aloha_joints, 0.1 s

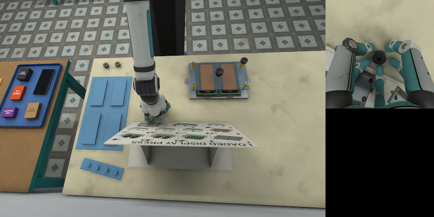R joints 0 56 88 0 36 -71, 645 3 16, 0 -1 -100, 31 95 0, 43, tips 0 -29 146, 27 -9 147, 18 24 146, -17 23 147, -28 -9 147. Torso joints 780. Base. Camera 930 109 739, -39 -10 -92, -3 99 -10
[-0.006, 0.972, 1.543, -0.008, 0.622, -1.239, 0.27, 0.000, -0.029, 0.146, 0.027, -0.009, 0.147, 0.018, 0.024, 0.146, -0.017, 0.023, 0.147, -0.028, -0.009, 0.147, 0.780, 0.000, 0.000, 0.000]

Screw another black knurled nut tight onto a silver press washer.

[-0.006, 0.972, 1.543, -0.008, 0.622, -1.239, 0.15, 0.000, -0.018, 0.146, 0.019, -0.006, 0.146, 0.011, 0.015, 0.146, -0.012, 0.016, 0.146, -0.017, -0.006, 0.147, 0.780, 0.000, 0.000, 0.000]
